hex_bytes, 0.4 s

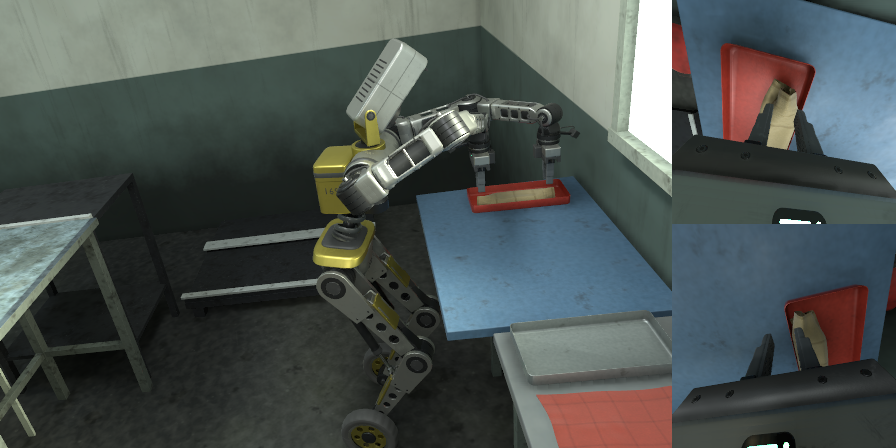R 344 794 1674, 1 100 0, 7 0 100, 30. L 562 811 1700, 0 100 0, -7 0 -100, 30. Base. Camera 897, -7 46 89, 99 15 0

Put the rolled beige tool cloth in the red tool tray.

8F253A651800800800BAD7887E75A3800800800B94800800800
